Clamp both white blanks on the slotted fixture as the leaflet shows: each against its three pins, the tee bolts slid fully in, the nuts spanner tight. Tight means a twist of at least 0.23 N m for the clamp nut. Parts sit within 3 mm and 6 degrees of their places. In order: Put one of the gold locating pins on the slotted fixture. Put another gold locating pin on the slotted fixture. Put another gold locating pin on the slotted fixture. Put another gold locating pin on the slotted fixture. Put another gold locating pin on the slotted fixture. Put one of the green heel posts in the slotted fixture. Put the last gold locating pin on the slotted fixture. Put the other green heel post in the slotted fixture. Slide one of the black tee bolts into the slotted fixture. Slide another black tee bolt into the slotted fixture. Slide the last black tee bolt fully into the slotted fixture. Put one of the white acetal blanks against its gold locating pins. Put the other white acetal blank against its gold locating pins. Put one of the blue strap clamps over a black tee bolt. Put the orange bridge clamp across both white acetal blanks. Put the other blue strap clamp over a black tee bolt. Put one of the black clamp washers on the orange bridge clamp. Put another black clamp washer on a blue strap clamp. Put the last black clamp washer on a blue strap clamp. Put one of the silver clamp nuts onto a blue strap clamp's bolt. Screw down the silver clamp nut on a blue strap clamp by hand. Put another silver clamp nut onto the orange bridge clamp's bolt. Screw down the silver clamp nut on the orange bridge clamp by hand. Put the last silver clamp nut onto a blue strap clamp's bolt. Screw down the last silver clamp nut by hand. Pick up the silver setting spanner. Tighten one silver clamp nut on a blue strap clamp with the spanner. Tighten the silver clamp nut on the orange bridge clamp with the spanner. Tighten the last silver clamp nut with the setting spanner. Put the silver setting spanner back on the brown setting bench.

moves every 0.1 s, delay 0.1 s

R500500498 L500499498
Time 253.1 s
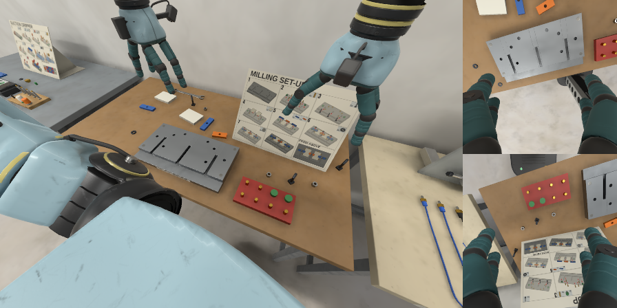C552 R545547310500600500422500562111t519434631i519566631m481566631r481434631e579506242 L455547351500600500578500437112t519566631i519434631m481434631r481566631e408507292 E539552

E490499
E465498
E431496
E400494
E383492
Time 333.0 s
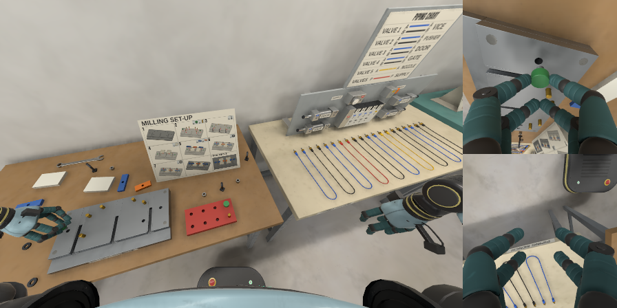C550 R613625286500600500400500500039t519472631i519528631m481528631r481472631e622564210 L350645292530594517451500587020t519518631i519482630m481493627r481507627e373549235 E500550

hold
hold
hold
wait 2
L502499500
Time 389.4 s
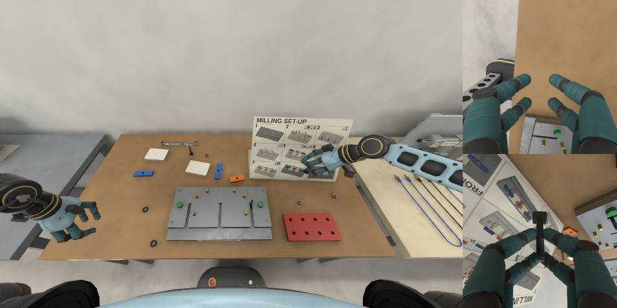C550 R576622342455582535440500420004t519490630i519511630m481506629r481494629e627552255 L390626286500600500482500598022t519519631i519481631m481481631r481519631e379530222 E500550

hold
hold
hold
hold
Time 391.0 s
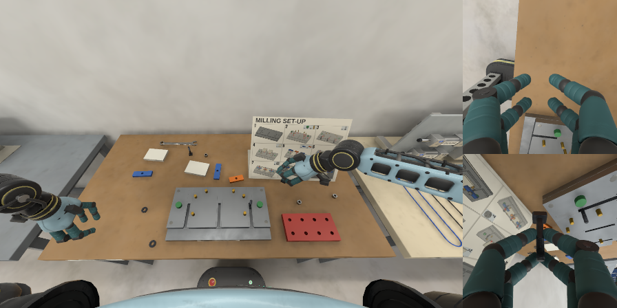C550 R547622330452583528451500413004t519490630i519511630m481506629r481494629e624552261 L389626286500600500482500598022t519519631i519481631m481481631r481519631e378530222 E500550

R435499470499490499500
R435499470499490500500
R435499470499490500500
R435499469500491501500
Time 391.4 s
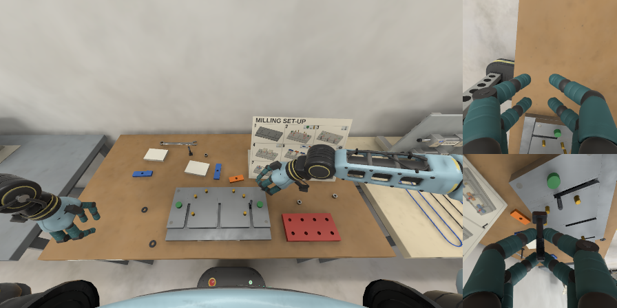C550 R527622321450584522460500408004t519490630i519511630m481506629r481494629e618550272 L389626286500600500482500598022t519519631i519481631m481481631r481519631e378530222 E500550

R434499469500491501500
R434499469500491501500e456503544
R435499470500490501500
R435500470500490501500
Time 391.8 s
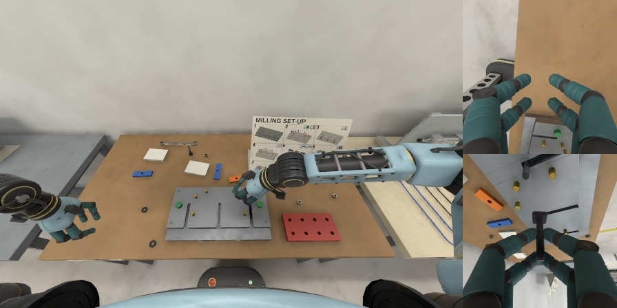C550 R506622311448584517469500405004t519490630i519511630m481506629r481494629e607551286 L389626286500600500482500598022t519519631i519481631m481481631r481519631e378530222 E500550

R435501470500491501500
R435502470500491501500
R435504470500491501500
R436508470500491502500
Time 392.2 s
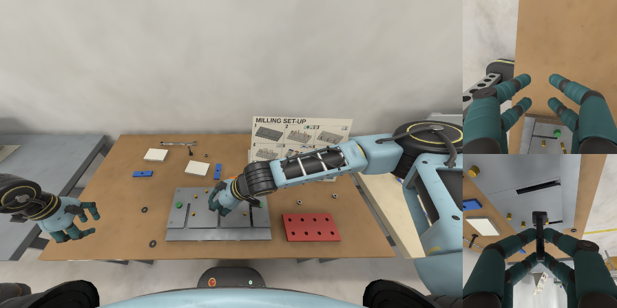C550 R486623302447584511479500402004t519490630i519511630m481506629r481494629e590553297 L389626286500600500482500598022t519519631i519481631m481481631r481519631e378530222 E500550

R437513471501491502500
R441521472501491502500
R445528474501491502500
R455535479500491502500t500506498i500487494
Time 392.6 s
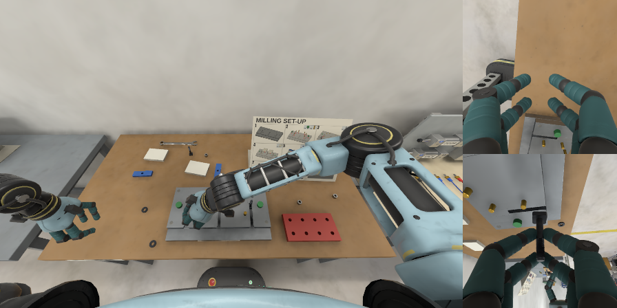C550 R466627294445583506489500401004t519490630i519511630m481506629r481494629e571559303 L389626286500600500482500598022t519519631i519481631m481481631r481519631e378530222 E500550

R465540483500492502500
R478540489501493502500
R488539494501495501500
R495532497501497501500
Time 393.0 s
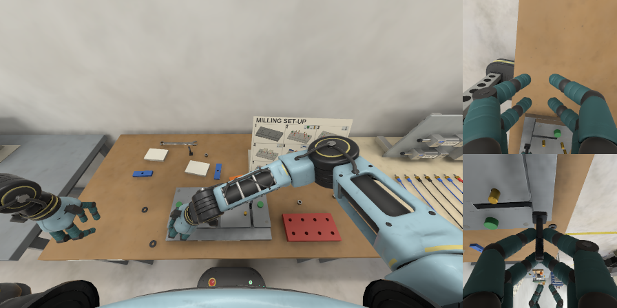C550 R455638289443582501497499400004t519489631i519510630m481506629r481494629e558567302 L390626286500600500482500598022t519519631i519481631m481481631r481519631e379530222 E500550

R499526499
R501516499
hold
R502503500
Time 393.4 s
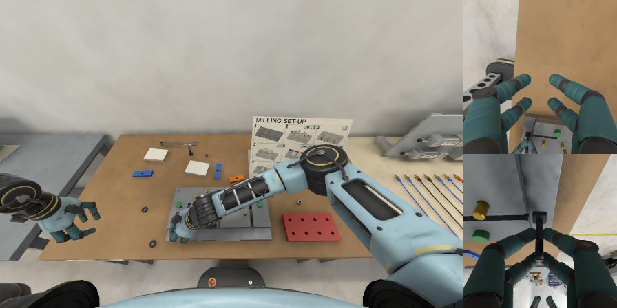C550 R453647288443582500500500400004t519489631i519510630m481506629r481494629e555573301 L390626286500600500482500598022t519519631i519481631m481481631r481519631e378530222 E500550

hold
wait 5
R502499499
hold
hold
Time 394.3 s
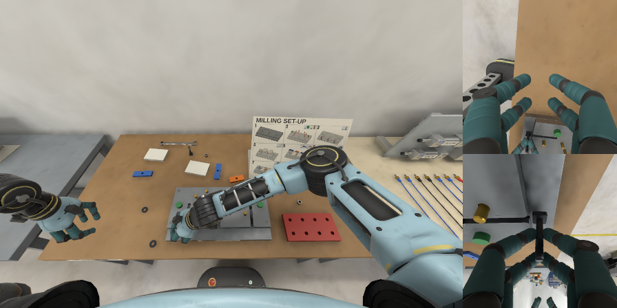C550 R454647288443582500499500400004t519489631i519510630m481506629r481494629e555573301 L390626286500600500482500598022t519519631i519481631m481481631r481519631e378530222 E500550

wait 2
R501503500500496500500
R501507501500494500500
R501508502500494500500
hold
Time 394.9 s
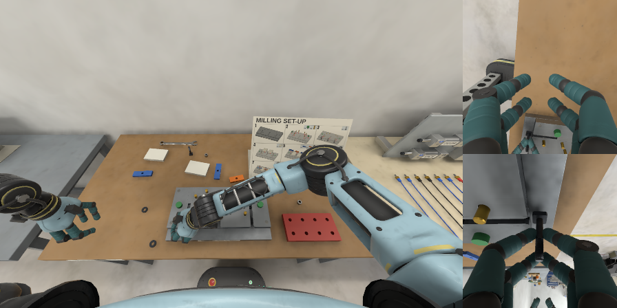C550 R454648288443582499501500400004t519489631i519510630m481506629r481494629e555573301 L389626286500600500482500598022t519519631i519481631m481481631r481519631e378530222 E500550

R502503500
hold
hold
R501500499
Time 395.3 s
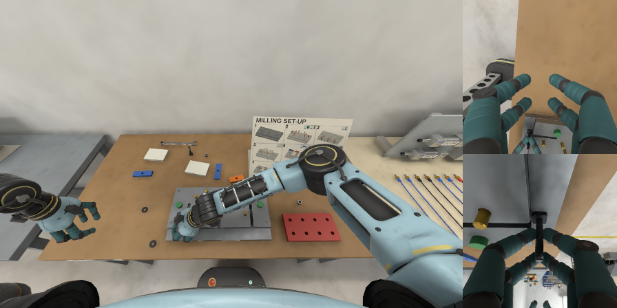C550 R454650289443582497505500400004t519489631i519510630m481506629r481494629e554572301 L390626286500600500482500598022t519519631i519481631m481481631r481519631e378530222 E500550

Rt500507497i500489495
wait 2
R500499499
R500498499500499500500
R500498500e496495501
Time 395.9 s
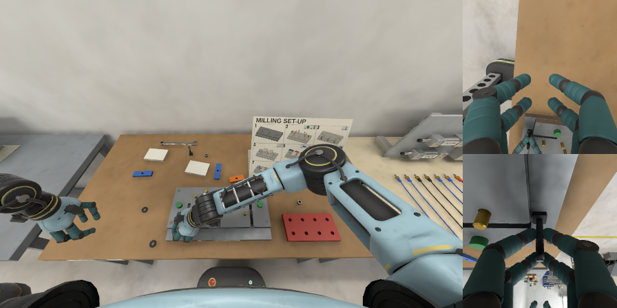C550 R454650289443582497505500400004t519490630i519510630m481506629r481494629e554572301 L389626286500600500482500598022t519519631i519481631m481481631r481519631e378530222 E500550

R501499502e497495501
Re498496501
R501500502
R501500502
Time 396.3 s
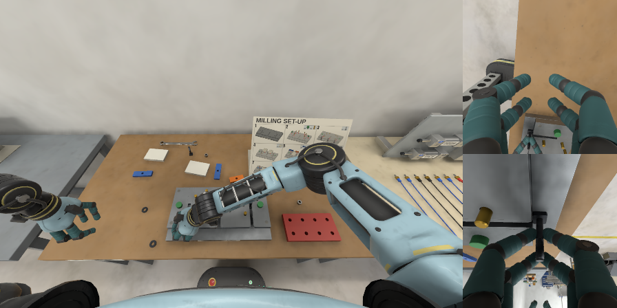C550 R454650289443582496506500400004t519490630i519510630m481506629r481494629e554571301 L390626286500600500482500598022t519519631i519481631m481481631r481519631e378530222 E500550

R501500502
R501500503
R501499503
hold
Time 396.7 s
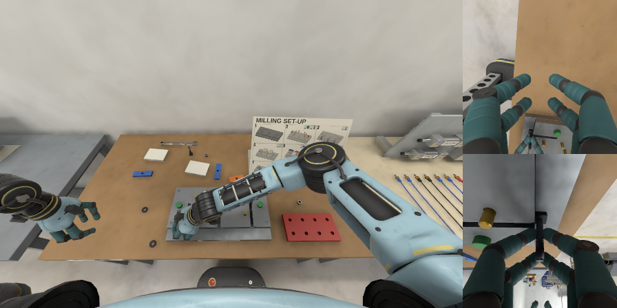C550 R454650290443582496506500400004t519490630i519510630m481506629r481494629e553571301 L390626286500600500482500598022t519519631i519481631m481481631r481519631e378530222 E500550

R501499501
hold
hold
hold
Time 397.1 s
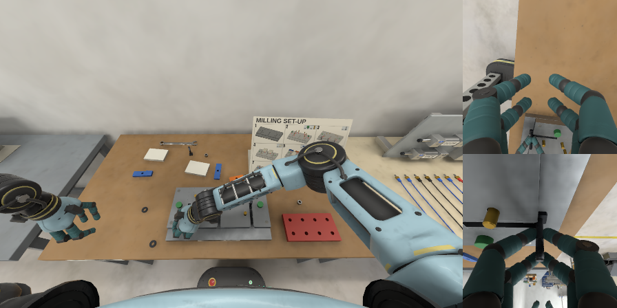C550 R454650291443582496506500400004t519490630i519510630m481506629r481494629e553571301 L390626286500600500482500598022t519519631i519481631m481481631r481519631e378530222 E500550

Rt500504499i500494498m500497499r500503499
R501500499t500499500i500499500m500499500r500499500
Rt500498500i500502500m500502500r500498500
Rt500497500i500503500m500503500r500497500
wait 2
R501499501t500499500i500501500m500504501r500497501
R502499506t500499500i500501500m500505501r500496501
R502498513i500501500m500505501r500495501
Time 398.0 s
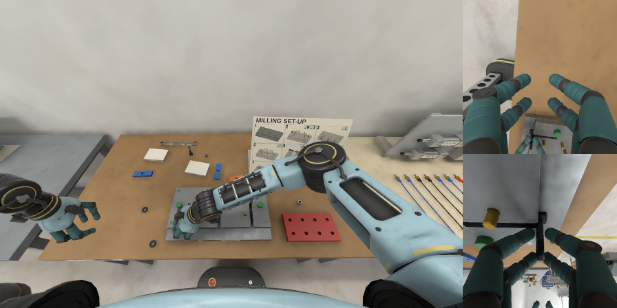C550 R454650291443582496506500400011t519486631i519514631m481509629r481490629e553571301 L390626286500600500482500598022t519519631i519481631m481481631r481519631e378530222 E500550

R502499521t500499500i500501500m500503501r500496501
R501499528m500502501
R501499532r500499501
R501499534
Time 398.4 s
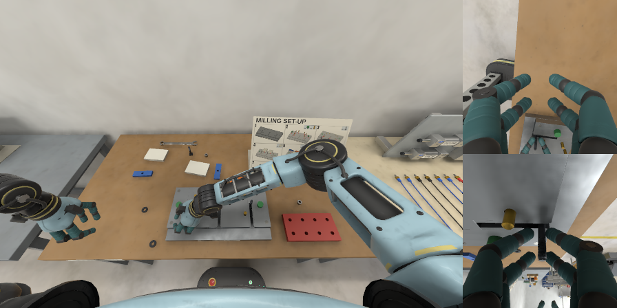C550 R454650296443582496506500400013t519485631i519515631m481514630r481486630e553569302 L390626286500600500482500598022t519519631i519481631m481481631r481519631e378530222 E500550

R501499533
R501499531
R501499528e497503499
R501499523
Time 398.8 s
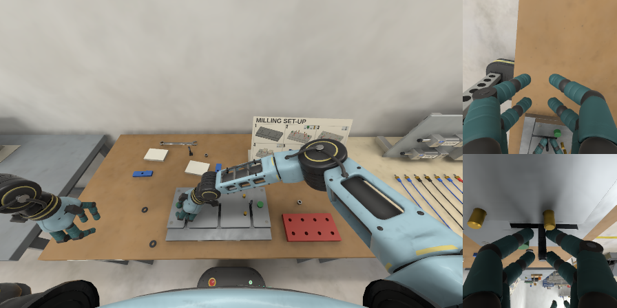C550 R454650307443582496506499400014t519485631i519515631m481515631r481485631e553569301 L390626286500600500482500598022t519519631i519481631m481481631r481519631e378530222 E500550

R501499517
R501499510
R501499502
R501500497
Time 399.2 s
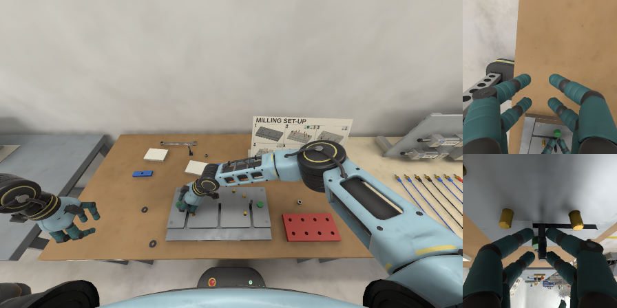C550 R454650314443582496506500400014t519485631i519515631m481515631r481485631e553570301 L390625286500600500482500598022t519519631i519481631m481481631r481519631e379530221 E500550

hold
hold
R501499498
Rr500499500
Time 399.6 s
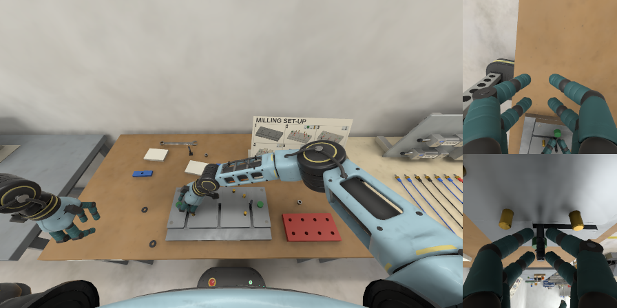C550 R454650313443582496506500400014t519485631i519515631m481515631r481485631e552570301 L389625286500600500482500598022t519519631i519481631m481481631r481519631e379530222 E500550

hold
hold
Rt500496500i500504500m500504500r500496500
hold
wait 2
